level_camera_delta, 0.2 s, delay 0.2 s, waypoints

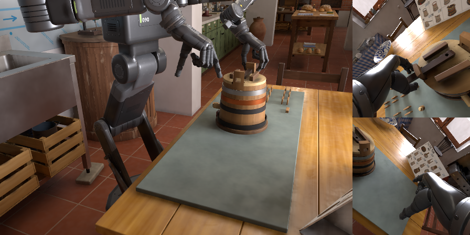R 57 223 795, 1 100 0, 98 -1 -21, 72, tips 15 -12 123, 15 106 124, 6 44 74, -10 40 66, -21 39 60. L 298 302 1146, -1 100 -2, -88 1 48, 34, tips 14 -22 124, 24 -71 126, 7 -71 125, -10 -40 63, -21 -39 58. Base. Camera 1315, -1 41 91, 100 2 0

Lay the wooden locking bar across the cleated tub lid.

R500500499500500500499t500501500i500500500m500500500r500500500l500500500 L507499512500501499501t500500500i500501500m500501500r500500503l500500501 B500500500
